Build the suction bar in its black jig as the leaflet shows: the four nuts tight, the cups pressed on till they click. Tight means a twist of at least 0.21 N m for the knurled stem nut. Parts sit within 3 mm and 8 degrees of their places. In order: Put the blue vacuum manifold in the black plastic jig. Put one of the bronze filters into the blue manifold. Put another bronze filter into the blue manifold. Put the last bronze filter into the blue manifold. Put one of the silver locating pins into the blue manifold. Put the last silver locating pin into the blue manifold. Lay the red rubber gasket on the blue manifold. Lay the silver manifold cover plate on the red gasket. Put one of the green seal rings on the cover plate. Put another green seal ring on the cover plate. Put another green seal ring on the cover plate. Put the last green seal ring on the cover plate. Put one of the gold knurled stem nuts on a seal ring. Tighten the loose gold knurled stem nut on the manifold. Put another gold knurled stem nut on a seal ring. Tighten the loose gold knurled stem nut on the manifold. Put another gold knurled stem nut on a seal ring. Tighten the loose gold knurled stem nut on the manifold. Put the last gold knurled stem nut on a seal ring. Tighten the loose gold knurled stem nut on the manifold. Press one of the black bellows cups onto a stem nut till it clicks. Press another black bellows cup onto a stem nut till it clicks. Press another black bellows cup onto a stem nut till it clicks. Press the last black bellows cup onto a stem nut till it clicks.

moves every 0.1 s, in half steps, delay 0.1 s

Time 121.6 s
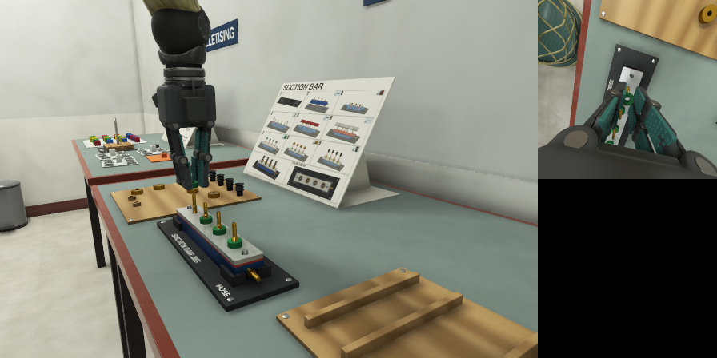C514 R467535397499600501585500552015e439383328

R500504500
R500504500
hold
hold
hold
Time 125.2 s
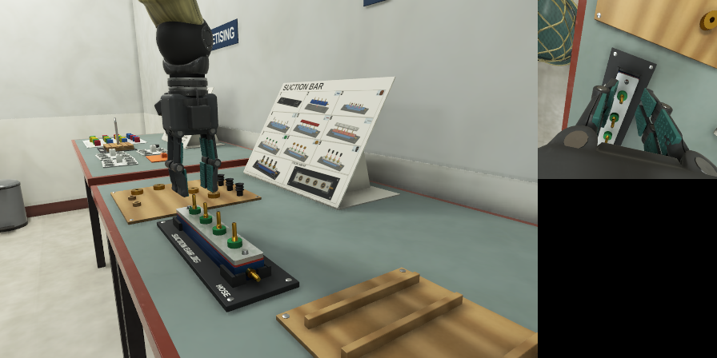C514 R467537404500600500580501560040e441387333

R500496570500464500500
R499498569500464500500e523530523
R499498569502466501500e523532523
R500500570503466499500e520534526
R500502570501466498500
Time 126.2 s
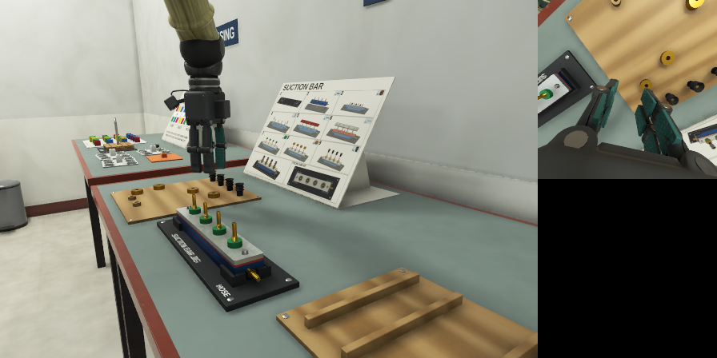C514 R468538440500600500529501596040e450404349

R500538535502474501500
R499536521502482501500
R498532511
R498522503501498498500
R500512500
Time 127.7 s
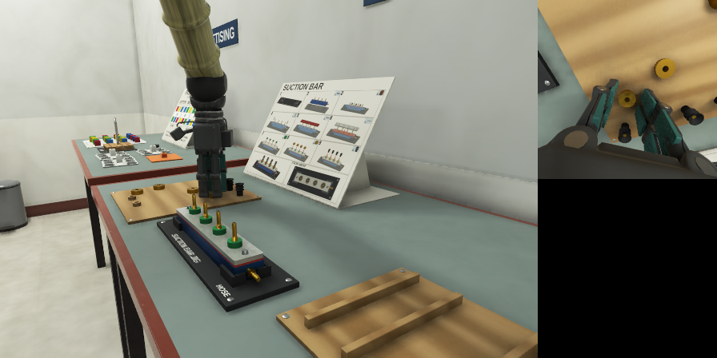C514 R468555449500600500509500600040e454419359

hold
hold
R498500499500500500460
hold
hold
hold
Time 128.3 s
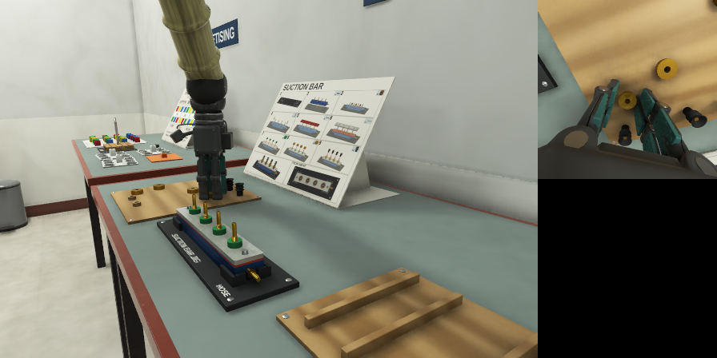C514 R468555449500600500509500600028e454419359

hold
hold
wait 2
R500478500e503492488
R499456497500498500500e503480476
R503430483500488500500
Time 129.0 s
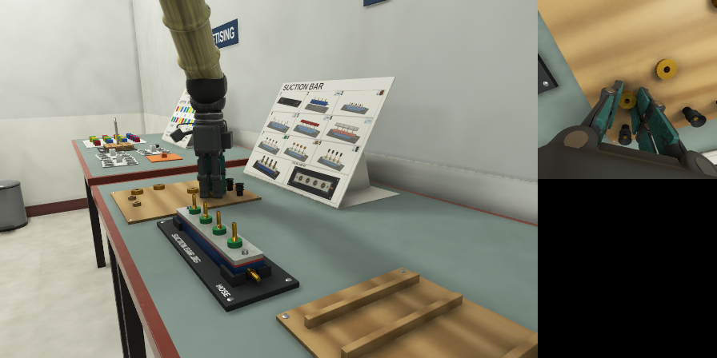C514 R467553449500600500509500600024e454418358

R509414466500476500500
R515422439500472500500e518456415
R520444414499470502500
R526466401499468502500
R526482397499468502500e530482399
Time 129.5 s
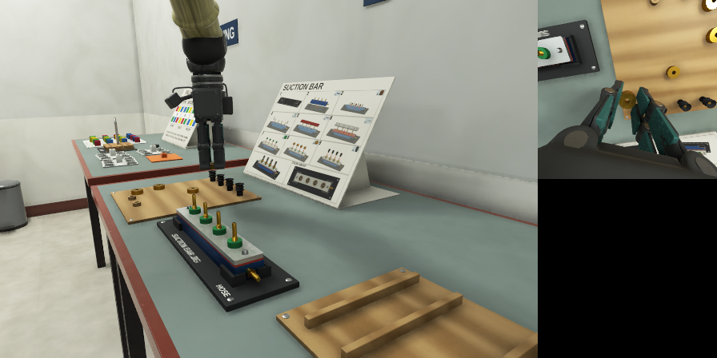C514 R471535436500600500488500599024e457407339

R525492394499468502500e531492397
R526498392500468500500e526496397
R526500392498470499500e523502398
R525500394497470501500e520504396
R525500394497468501500e518508395
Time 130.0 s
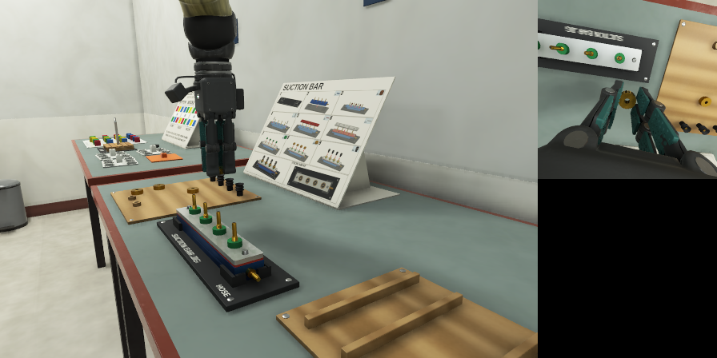C514 R478532404500600501456499590024e466404304

R526500392500468500500e513510392
R526500392500470500500e508512388
R525502394497470501500e506518392
R524504405497472501500e501520403
R520508419498476499500e499520418
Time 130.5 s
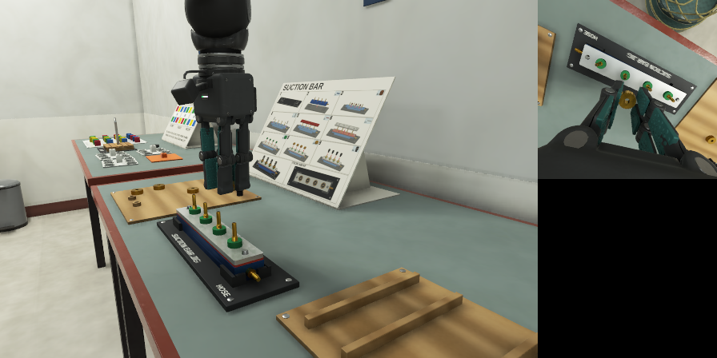C514 R485532374499600501431499573024e468408273

R514512441498484499500e500518444
R508514463
R503514483
R500510496
R500506500
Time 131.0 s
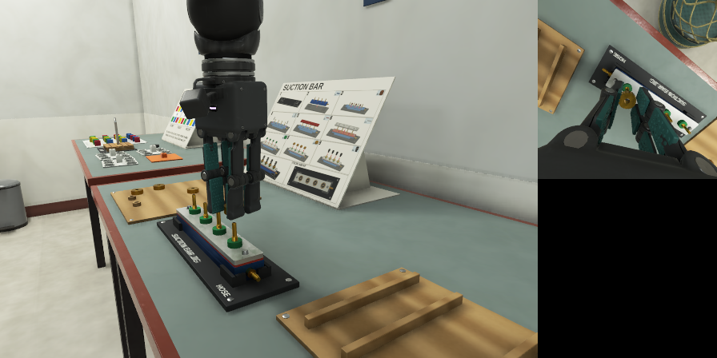C514 R488536363499600500425499566024e468411265

R499504502
R499502502
R500502500
hold
hold
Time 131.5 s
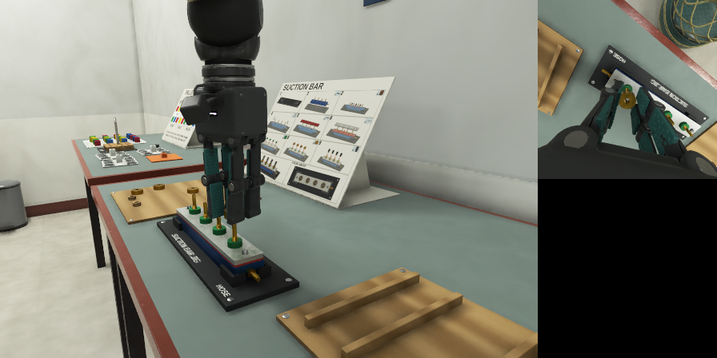C514 R488537362499600500425499566024e468411265

hold
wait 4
R497502501
R496508500
R497516498
R498522499498498499500
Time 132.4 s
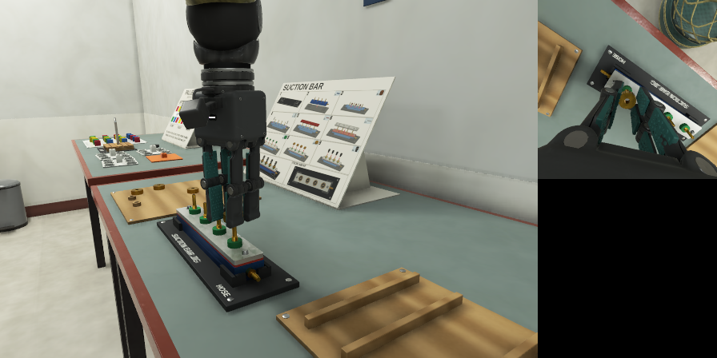C514 R488539362499600500425499566024e469412266

R500524500e509512508
R499522502e510514506
R500514500e506506506
R500508500
R497504501
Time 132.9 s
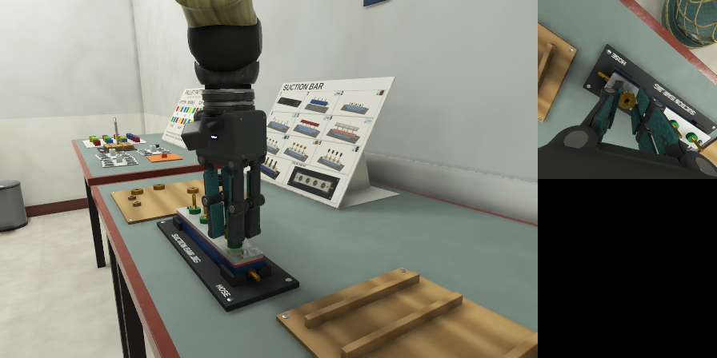C514 R488544362500600500424500565024e471414268

hold
hold
R497502501500546500500
R497502501500594500500e482466534
R497502501497608501500
R497502501499608502500e477458547
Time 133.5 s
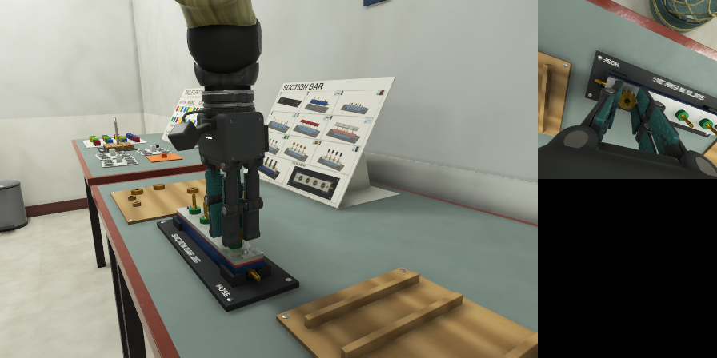C514 R488544362500600500451500587024e469410272

R497502501498608499500e475456550
R498502499498610499500
R498502499498610499500e469452565
R498502499497608501500
R498502499497608501500e462458575
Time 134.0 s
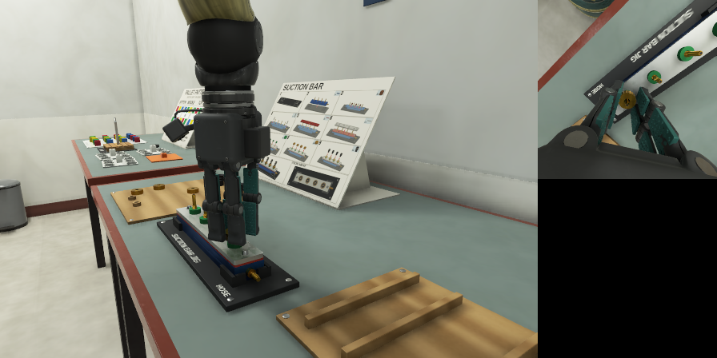C514 R488544362500600500550500587024e461398286

R498502499498610499500
R497502501498610499500e458464580
R498502499497602501510
R498502499497566501500
R498502499498522499500e482490538
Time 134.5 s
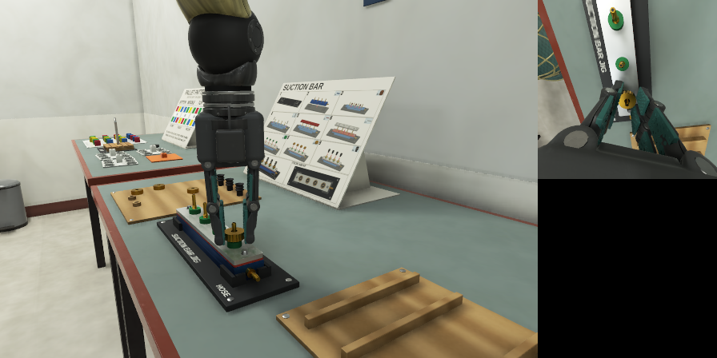C514 R488544362499600500600501502025e451387306

R499500502500468500500
R500498500500426500500
R501500498500404500500
R500500500500396500500e539530430
R499500502502394501500
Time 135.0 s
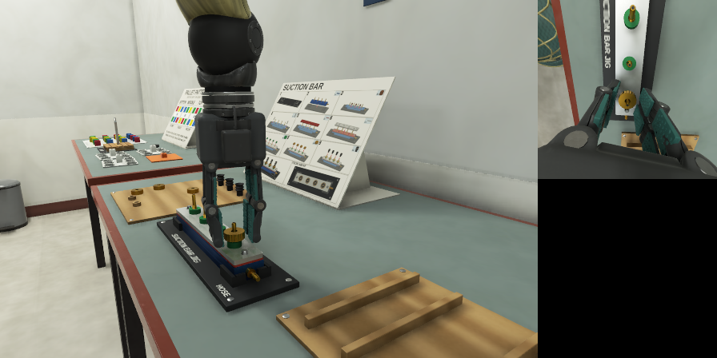C514 R488545362500600499588501548034e455391298

R500500500502392501500e539542426
R500500500500392500500e537546429
R497500501500392500500
R499500502502392501500e533548440
R499498502502392501500e530550441
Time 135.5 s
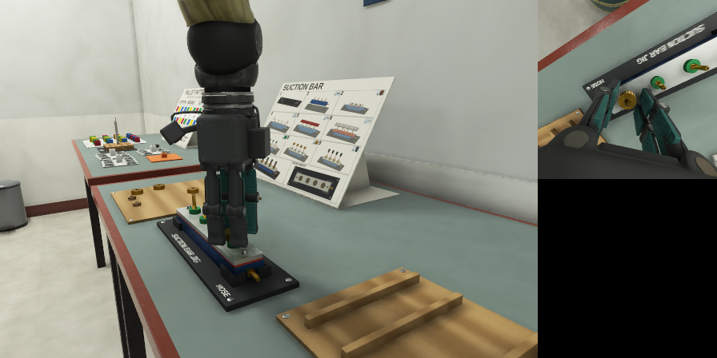C514 R488545362500600499513501599034e463401283

R500500500500392500500e528548449
R500500500500392500500
R499500502500394500500e520542463
R497500501500398500500
R500500500502398501500e517540468
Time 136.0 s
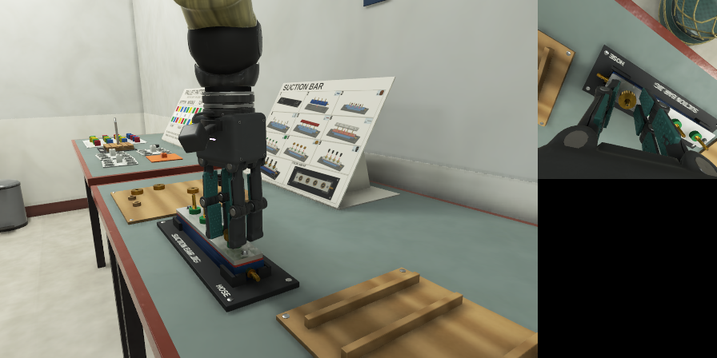C514 R488545362500600499421500561034e470413269

R500500500502396501500e516540470
R500500500500398500500e514536473
R497500501500398500500
R499500502500398500500e511530481
R499500502500398500500
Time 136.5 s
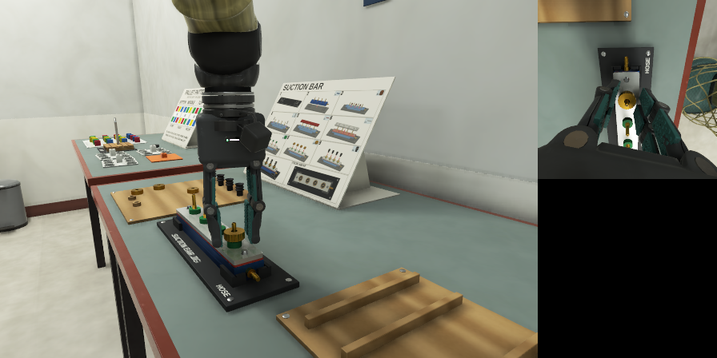C514 R488545362500600500405499467034e474423262

R500500500502396501500e507528483
R498498499502396501500
R498500499500398500500e507526483
R499500502500398500500
R499500502502398501500e505522487
